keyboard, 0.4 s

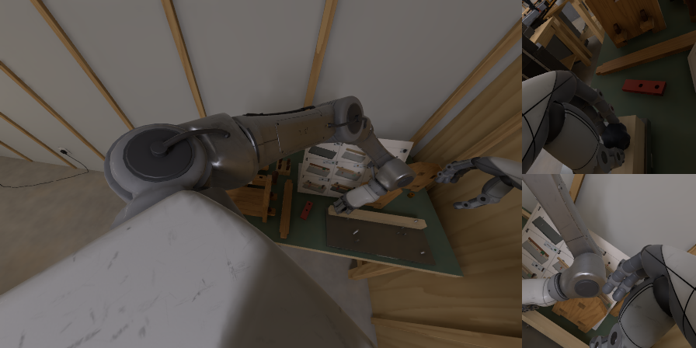R 477 380 224, -9 99 6, 9 -6 99, 55, tips 13 15 134, 25 87 135, 6 87 136, -12 87 131. L 341 670 317, 0 100 -1, 94 0 34, 25, tips 15 -30 133, 26 -74 135, 7 -70 134, -11 -46 60. Base. Head 50 54. Camera 1580, 0 81 59, 100 0 0

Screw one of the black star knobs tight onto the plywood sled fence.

L> z2 thumb -2 37 16 index 4 -23 8 middle 1 -16 7
